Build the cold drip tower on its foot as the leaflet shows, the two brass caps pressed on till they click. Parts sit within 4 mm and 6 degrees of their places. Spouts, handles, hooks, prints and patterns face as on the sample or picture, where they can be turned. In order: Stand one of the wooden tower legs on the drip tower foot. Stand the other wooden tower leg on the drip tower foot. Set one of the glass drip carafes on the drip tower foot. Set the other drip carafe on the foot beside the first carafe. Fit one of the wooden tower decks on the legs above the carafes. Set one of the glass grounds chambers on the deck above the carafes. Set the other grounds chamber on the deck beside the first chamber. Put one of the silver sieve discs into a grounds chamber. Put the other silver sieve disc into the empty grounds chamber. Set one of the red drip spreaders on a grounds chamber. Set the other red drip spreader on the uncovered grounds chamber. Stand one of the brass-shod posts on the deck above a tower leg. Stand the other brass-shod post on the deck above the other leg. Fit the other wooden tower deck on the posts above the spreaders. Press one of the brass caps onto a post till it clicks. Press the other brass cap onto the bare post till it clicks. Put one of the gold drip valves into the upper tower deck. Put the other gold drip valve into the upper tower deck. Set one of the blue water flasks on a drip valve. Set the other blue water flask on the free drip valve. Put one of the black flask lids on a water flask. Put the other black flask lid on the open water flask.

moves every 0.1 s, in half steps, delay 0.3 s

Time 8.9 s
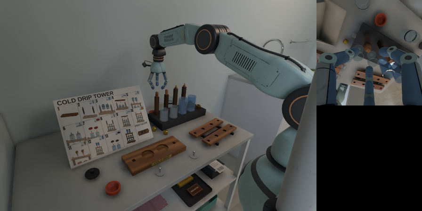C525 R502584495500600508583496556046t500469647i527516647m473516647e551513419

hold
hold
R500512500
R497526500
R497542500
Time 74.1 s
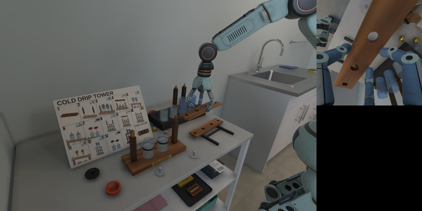C525 R552589440499600500436499577059t500452647i526517646m471518645e625480425

B500504501
B500508501
B501513500
B501519500
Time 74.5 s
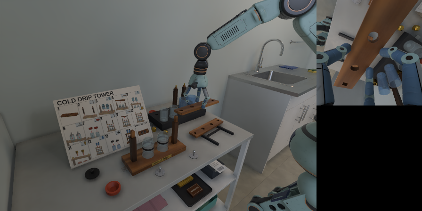C525 R551589448499600500442500582059t500452647i526517646m471518645e622480427

B501523500
B501526499
B501530499
B501533499
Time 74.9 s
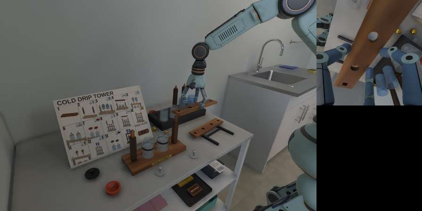C525 R547589445499600500442499582059t500452647i526517646m471518645e618480424

B501534500
B501536500
B502537499
B502537499
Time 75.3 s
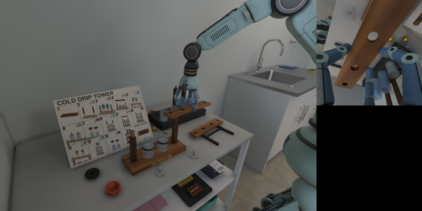C525 R536589439499600500442499582059t500452647i526517646m471518645e607480418

B502537499
B501536500
B501535500
B501533499
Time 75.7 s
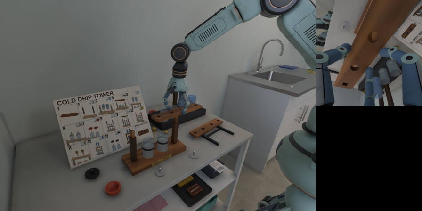C525 R522589430499600500443499582059t500452647i526517646m471518645e594480409

B501530499
B501527500
B501523500
B501519499
